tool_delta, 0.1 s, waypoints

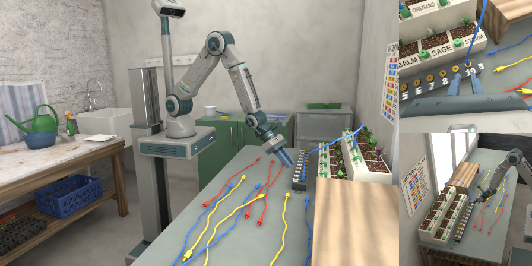R 341 383 990, 52 76 -40, -64 3 -76, 24. Base. Camera 472, -1 23 97, 100 6 0

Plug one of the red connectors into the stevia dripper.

R490482487500479518500 B500500500
